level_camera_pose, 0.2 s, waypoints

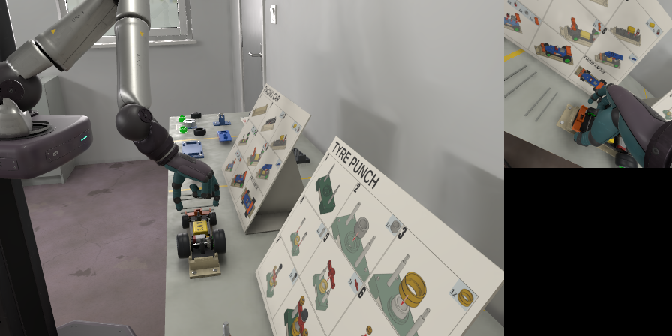R -138 421 891, 0 100 3, 98 0 18, 46, tips 16 5 125, 15 88 125, 6 43 74, -10 40 66, -21 39 59. Base. Camera 482, -1 35 93, 100 3 0
R466605473500600503598500518046t500500500i500500500m500500500r500500500l500500500 B500500500

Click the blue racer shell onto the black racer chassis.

R466600473500600503598500518045
